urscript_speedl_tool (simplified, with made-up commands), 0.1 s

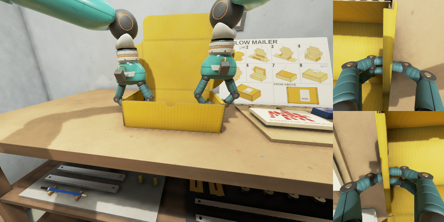R 138 123 362, 0 100 1, -99 0 14, 4, tips 0 -13 129, 12 8 130, -12 8 130. L -97 141 383, 6 100 -1, -99 6 14, 4, tips 0 12 128, 12 -9 129, -12 -9 129. Base. Head 10 20. Camera 158, 0 34 94, 100 0 0

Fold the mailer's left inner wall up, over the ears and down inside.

right: speedl(in_tool([0.000, 0.000, 0.000, 0.00, 0.00, 0.00]), a=5)
right: rq_move(255)
right: set_thumb([0.000, 0.000, 0.000])
right: set_index([0.000, 0.000, 0.000])
right: set_middle([0.000, 0.000, 0.000])
left: speedl(in_tool([0.001, 0.011, 0.014, 0.00, 0.00, 0.00]), a=5)
left: rq_move(252)
left: set_thumb([0.000, 0.060, 0.039])
left: set_index([0.000, -0.040, 0.020])
left: set_middle([0.000, -0.041, 0.020])
set_base([0.000, 0.000, 0.00])
set_head([0.00, 0.00])
